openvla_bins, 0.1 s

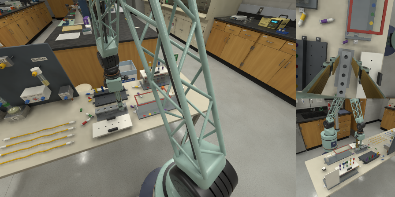R -201 37 806, 0 71 71, 30 67 -68, 54. Base. Camera 682, 0 -70 -71

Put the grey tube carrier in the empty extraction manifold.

128 128 128 128 128 128 77 128 128 128
